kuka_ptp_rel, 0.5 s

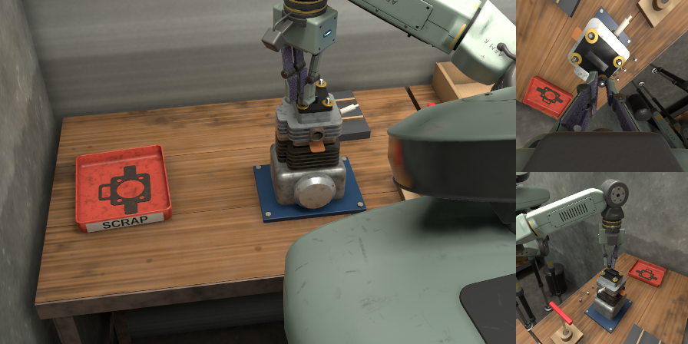R joints 53 120 -70 89 -59 108 -76, 691 1 249, 0 0 -100, -84 -54 0, 13. Torso joints 606. Base. Camera -133 288 846, 73 -19 -66, -26 -97 -2

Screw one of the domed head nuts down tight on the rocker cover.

PTP_REL {A1 -0.36, A2 0.05, A3 -0.34, A4 -0.54, A5 0.05, A6 0.14, A7 59.41}
GRIP(7.7)
